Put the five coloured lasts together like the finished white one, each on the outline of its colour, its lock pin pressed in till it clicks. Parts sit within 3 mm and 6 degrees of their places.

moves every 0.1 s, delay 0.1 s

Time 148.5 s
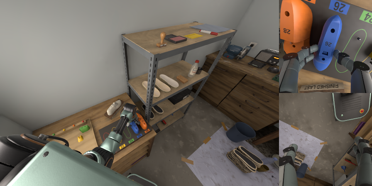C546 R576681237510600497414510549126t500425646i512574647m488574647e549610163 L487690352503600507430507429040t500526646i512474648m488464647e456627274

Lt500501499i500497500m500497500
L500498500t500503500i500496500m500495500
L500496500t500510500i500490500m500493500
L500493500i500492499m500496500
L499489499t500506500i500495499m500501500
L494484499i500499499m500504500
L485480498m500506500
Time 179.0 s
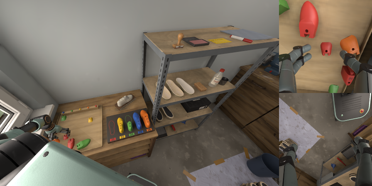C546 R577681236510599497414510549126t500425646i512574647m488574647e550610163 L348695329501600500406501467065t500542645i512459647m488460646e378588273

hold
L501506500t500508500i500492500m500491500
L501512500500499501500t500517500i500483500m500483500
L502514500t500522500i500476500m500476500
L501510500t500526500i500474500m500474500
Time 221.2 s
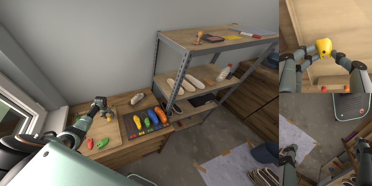C546 R577681236510600497414510549126t500425646i512574647m488574647e549610163 L431696371502600501402503480029t500521646i512469646m488479647e422615295

L529491494500459500500
L530491494500458499500
L530492494500459499500
L530492495500459500500
L531493495499458500500
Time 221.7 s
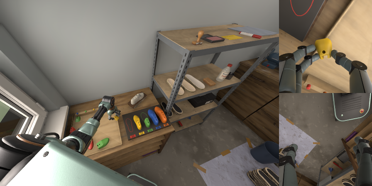C546 R577681236510600497414510549126t500425646i512574647m488574647e549610163 L447692368502600502442503419029t500521646i512469646m488479647e428619290

L531493495500458499500
L531493495500459499500
L531493494500458499500
L530492495500459500500
L530493494500458500500
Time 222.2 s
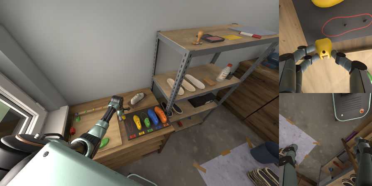C546 R577681236510600497414510549126t500425646i512574647m488574647e549610163 L465688365500600503521503402029t500521646i512469646m488479647e441623288

L531493494501458500500
L530493494501459500500
L531493495501458500500
L530494495500459500500
L530495494500459499500
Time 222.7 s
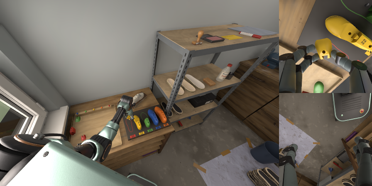C546 R576681236510600497414510549126t500425646i512574647m488574647e549610163 L480685363498600503578503438029t500521646i512469646m488479647e452623287

L530495495501459499500
L527496495501463500500
L524497495500469500500
L521499496500478500500
L516501497500487500500
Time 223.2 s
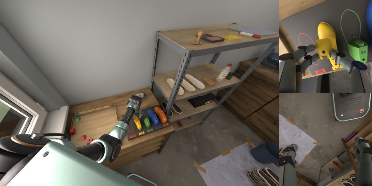C546 R576681236509600497414510549126t500425646i512574647m488574647e549610163 L494684361497600502600503498029t500521646i512469646m488479647e464621286

L510501497500494500500
hold
L500499499
hold
hold
L499501500499500499500
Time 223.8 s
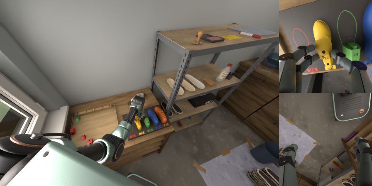C546 R576681236510600497414510549126t500425646i512574647m488574647e549610163 L498684360497600502600503506029t500521646i512469646m488479647e467620286

L499503501
L499504501
L499505499
L499504498
L499503498
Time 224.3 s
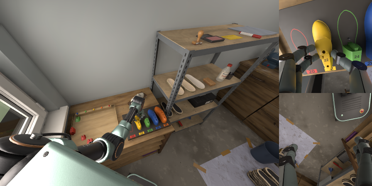C546 R576681236509600497414510549126t500425646i512574647m488574647e549610162 L498687360497600501600503506029t500521646i512469646m488479647e467620287

L499502498
L499502498
L500502499
L500502500
L500503500
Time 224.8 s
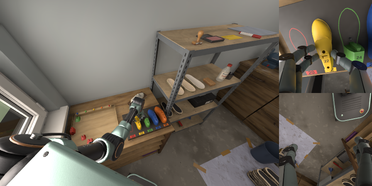C546 R576681236509600497414510549126t500425646i512574647m488574647e549610163 L498688360497600501600503506029t500520646i512469646m488479647e467620287

L499504499
L499504499
L499505499
L500505499500501500500
hold
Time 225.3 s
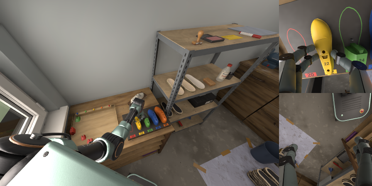C546 R576681236509600497414510549126t500425646i512574647m488574647e549610163 L498691360497600501600503506029t500520646i512469646m488479647e467620288

hold
Lt500501500m500508499
Lm500504499
L499500499t500499500m500500499
Lt500501500i500498500m500498500
Lt500502500i500496500m500497500
